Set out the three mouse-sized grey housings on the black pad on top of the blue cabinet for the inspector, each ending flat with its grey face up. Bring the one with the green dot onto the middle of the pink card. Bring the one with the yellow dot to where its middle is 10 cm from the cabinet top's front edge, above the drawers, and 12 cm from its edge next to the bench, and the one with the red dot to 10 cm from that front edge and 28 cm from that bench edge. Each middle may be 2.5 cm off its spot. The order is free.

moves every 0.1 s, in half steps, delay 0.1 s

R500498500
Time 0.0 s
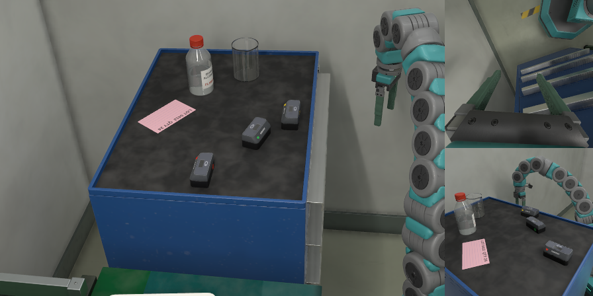C538 R596747585500600500442500418080e604682526

R500494500
R499482498e500482500
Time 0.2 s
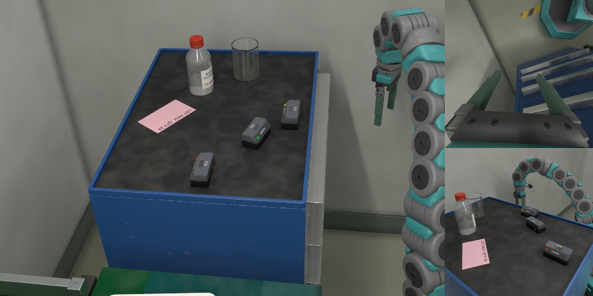C538 R596747585500600500442500418080e603682526

R500464497e502464499
R502452499e500456500
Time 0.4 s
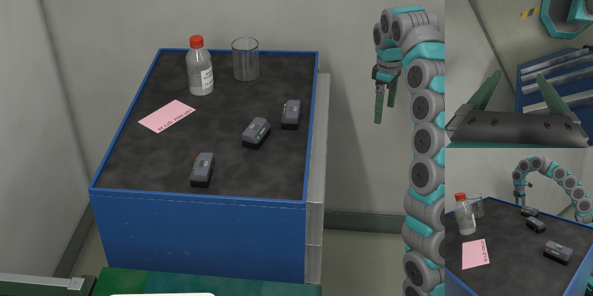C538 R596744585500600500442500418080e603681526

R502446499e496456501
R499452498e497458500
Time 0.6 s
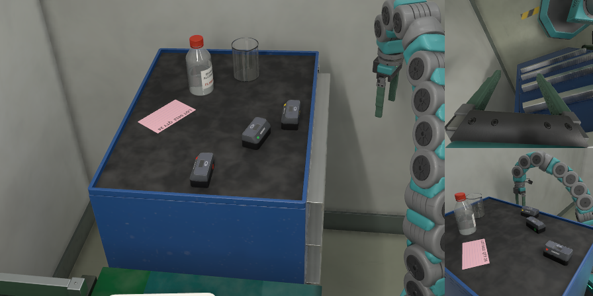C538 R596738585500600500442500418080e603676526

R500458497e500460500
R500462497e502462499
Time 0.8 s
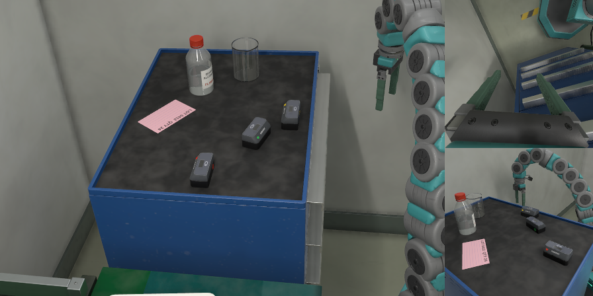C538 R596734585500600500442500418080e603671526

R502460499e502462499
R500466500e503462500
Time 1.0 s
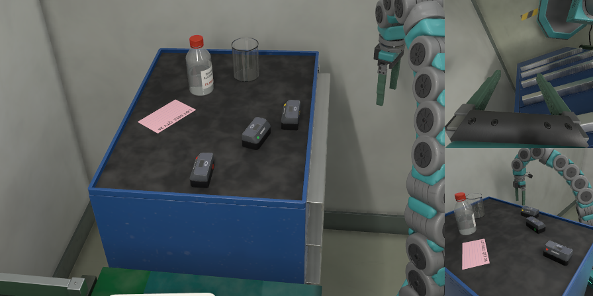C538 R596729585500600500442500418080e603667526

R499482498e504472499
hold
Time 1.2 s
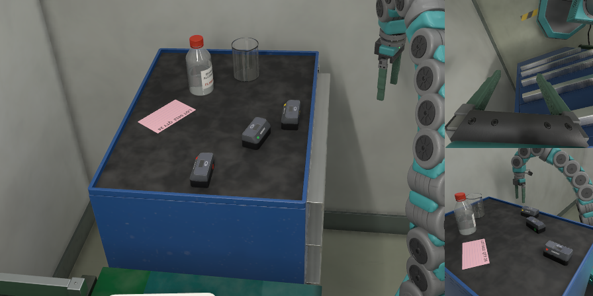C538 R596726585500600500442500418080e603662526

hold
hold
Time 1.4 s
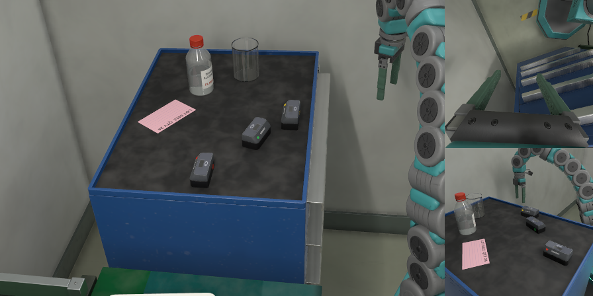C538 R596726585500600500442500418080e604661526

hold
R487484490505508504474
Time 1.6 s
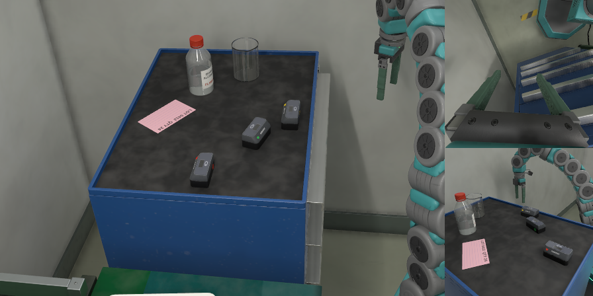C538 R596726585500600500442500418080e604661526

R473468481510516507500
R459452469512524509500
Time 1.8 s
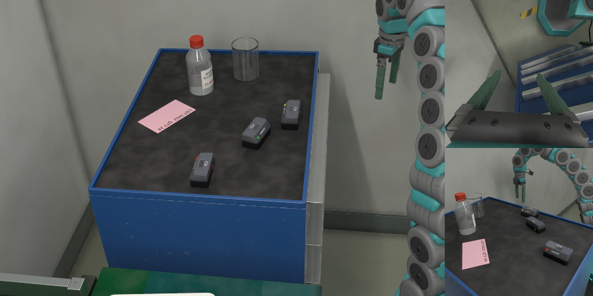C538 R594724584498600503439501421080e604660524

R448444462508528511500
R442440457508530514500
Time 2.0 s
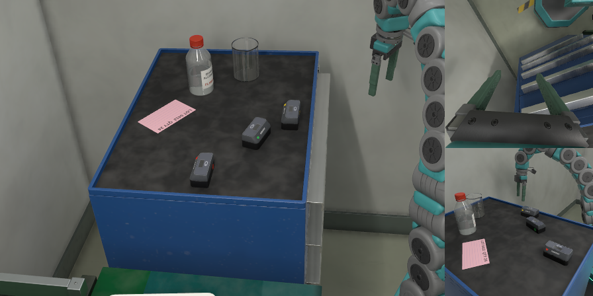C538 R589718580496600507431502427074e604657519

R440446458508532514500
R436450456508532511500
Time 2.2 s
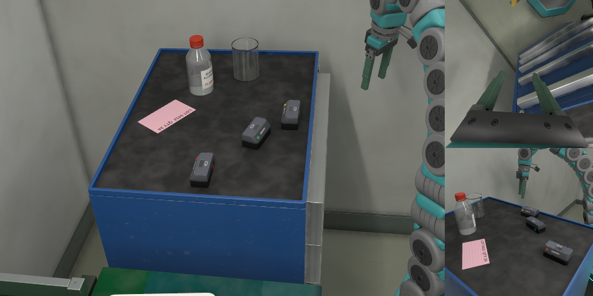C538 R582712576492599511423501436056e603654512

R435452454508532511500
R434458453508532511500
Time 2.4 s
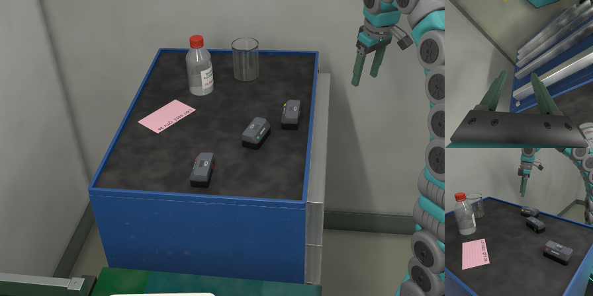C538 R575707571490598516416500446054e601652506

R431464452510534510500
R427468450510534510500
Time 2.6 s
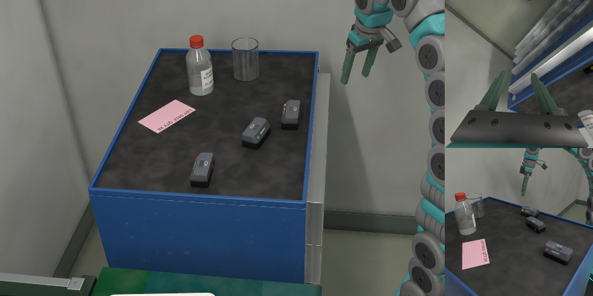C538 R567702566488597521410498457054e598650499

R426472449509532508500
R427478450510532507500
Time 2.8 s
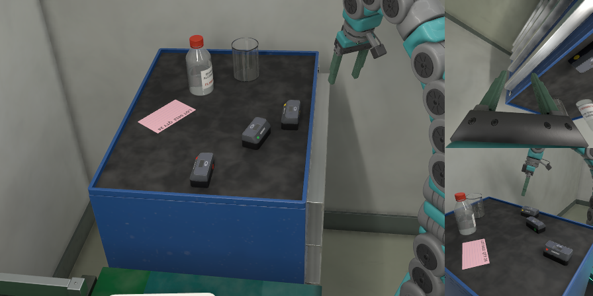C538 R561700561488596526406497466054e593648491

R427482450512532506500
R427486447511532504500
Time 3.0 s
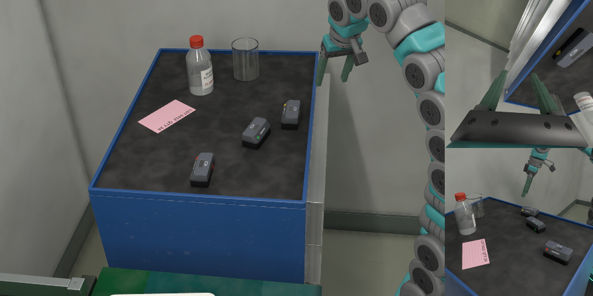C538 R551697554490594532402496481054e587648484

R426488449511534504500
R425492451512534503500
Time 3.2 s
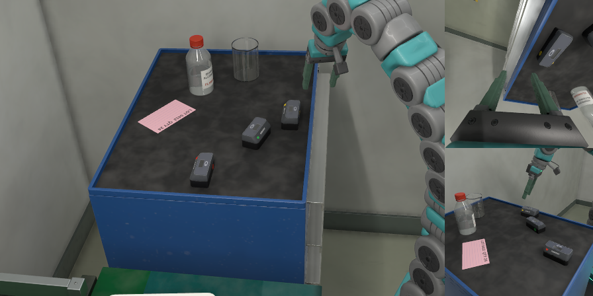C538 R542696548494593537400496494054e580648476

R428498452511530502500
R442502461508524501500
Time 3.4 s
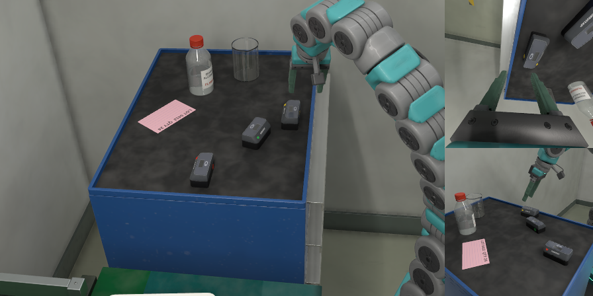C538 R534695543499590543400495507054e572650470

R461502472506518501500
R479500486501510502500
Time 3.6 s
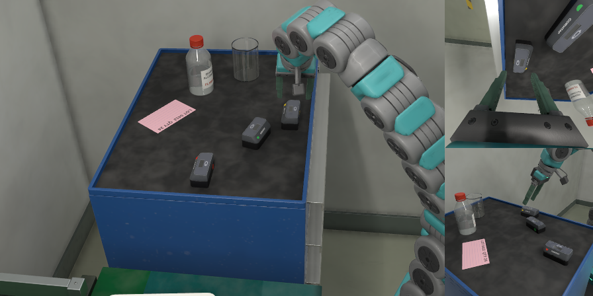C538 R528695539502589546401495515054e565653466

hold
hold
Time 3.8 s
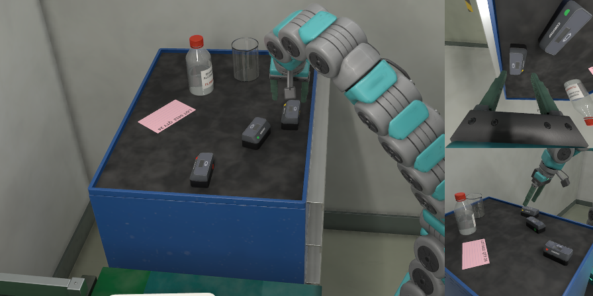C538 R526695538504589546402495518054e562654465

hold
R503498500
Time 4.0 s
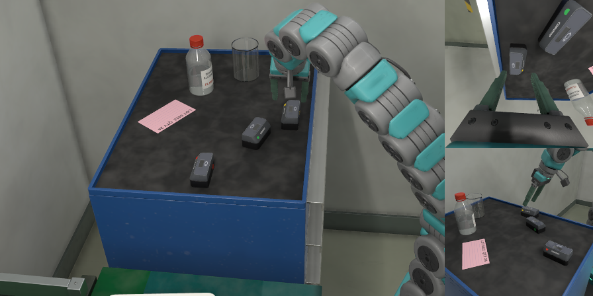C538 R526695538503589546402494518054e563654465

hold
R504496502
R504496502
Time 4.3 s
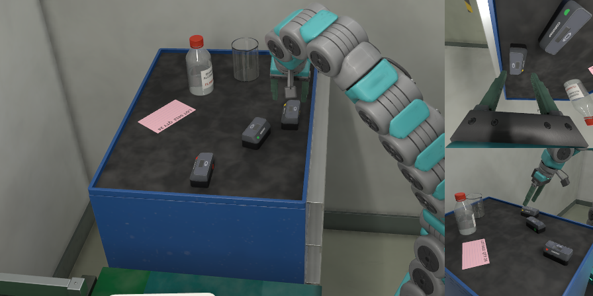C538 R526695538503589546402494518054e563653465

R504496502
hold
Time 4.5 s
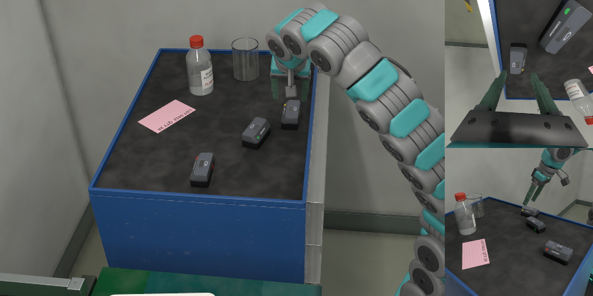C538 R526695538503589546402494518054e563653465

hold
R503500500
R503512500499500498500
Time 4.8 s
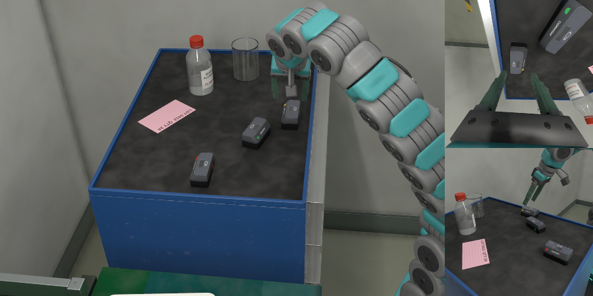C538 R526695538503589546402494518054e563653466

R504534502498500497500
R504550505496500495500
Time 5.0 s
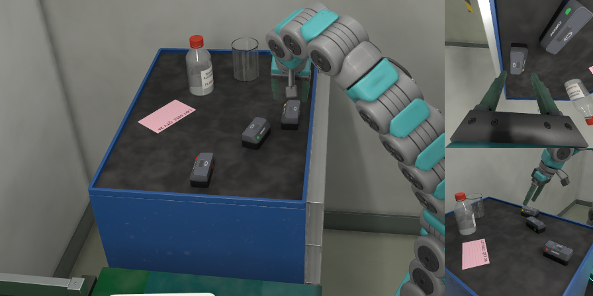C538 R526696538504589545402495518054e563654465

R502554503495500494500
R503548500494500495496
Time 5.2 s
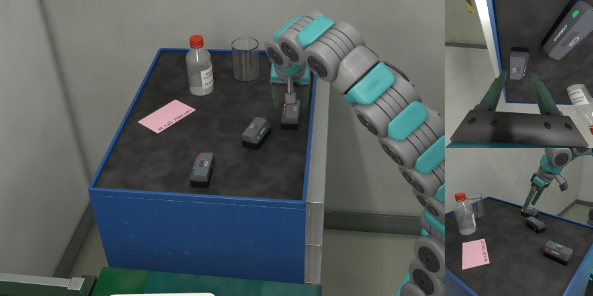C538 R526701538505589544402497518054e562655465

R500530500
R503514500
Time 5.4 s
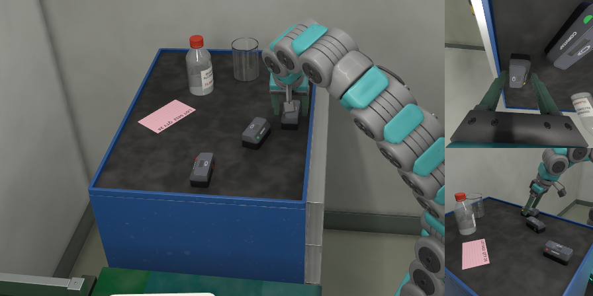C538 R527707538507590542402500518054e560657465

R503506500
hold
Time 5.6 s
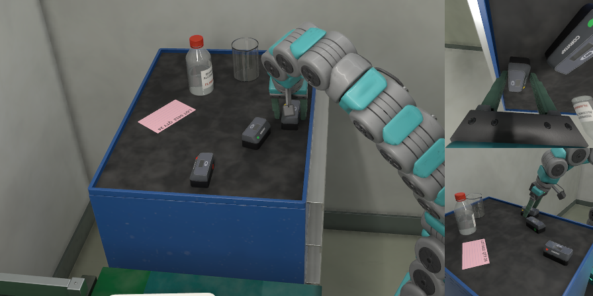C538 R526709538507590542402500518050e560657464

hold
R503498500500502500483
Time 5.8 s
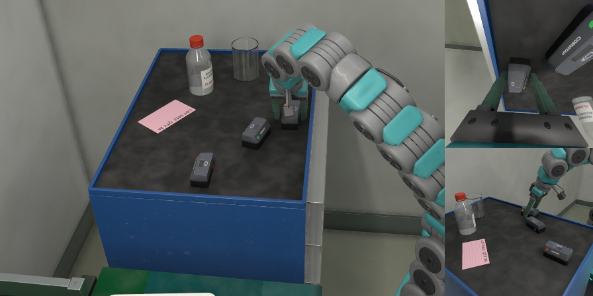C538 R526709538507590542402500518050e560657464

hold
hold
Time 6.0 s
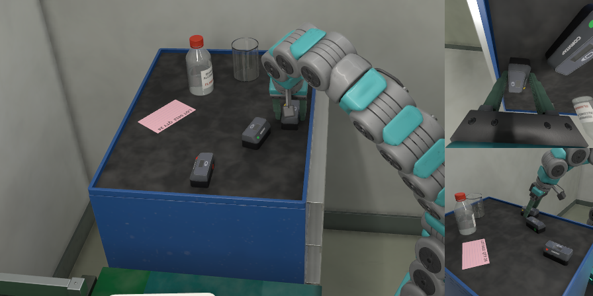C538 R526709538507590542402500518041e560657464

hold
R501494502
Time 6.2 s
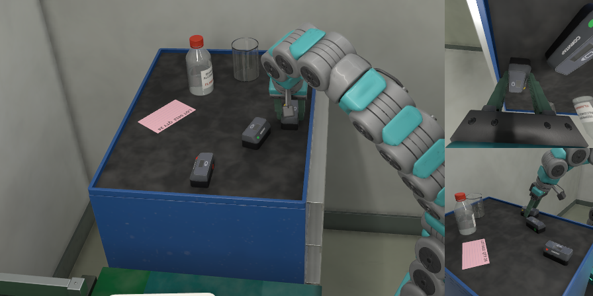C538 R526709538508590542402500518039e560657464

R503484500500500500492
R504474502
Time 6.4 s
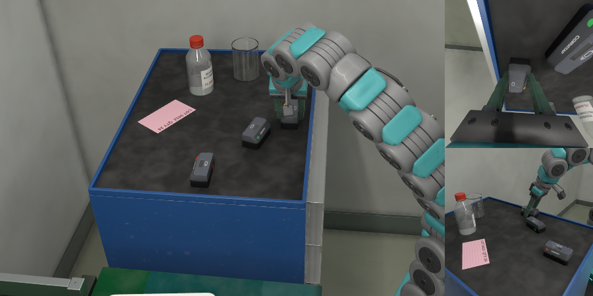C538 R526708538508590542402500518039e560657464

R501468502
R500474500
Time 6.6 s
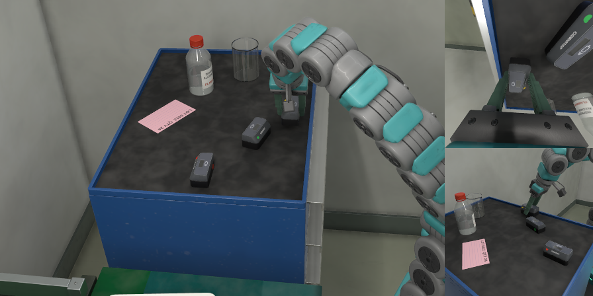C538 R527705538508590542402500519039e560656465

hold
hold
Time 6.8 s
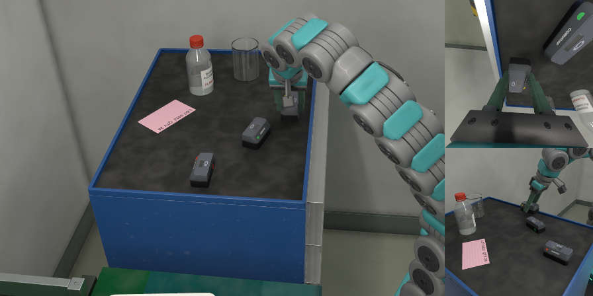C538 R526703538508590542402500518039e560655466

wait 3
R501498502
hold
R501500502
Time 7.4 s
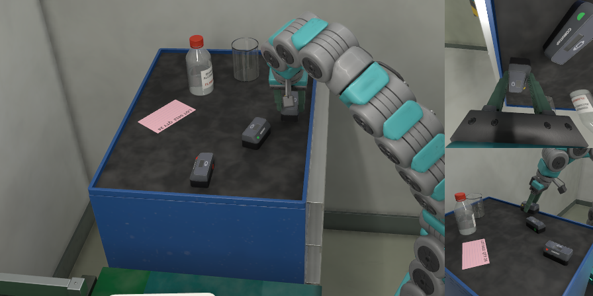C538 R526703538508590542402500518039e560655466

hold
hold
hold
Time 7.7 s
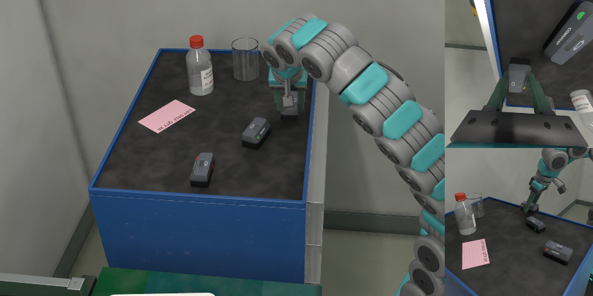C538 R526703538508590542402500518039e560655466

R496492491499486498500
R488486484498474497500
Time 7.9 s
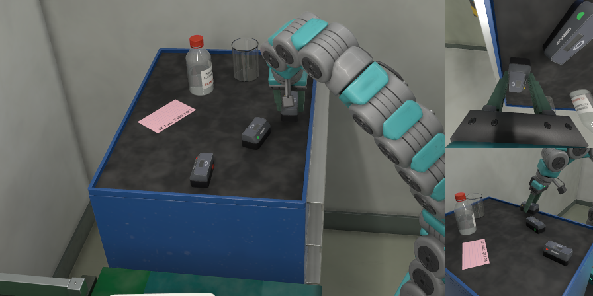C538 R526703538507590542401500517039e560655466

R484482479495468496500
R483482478495464496500
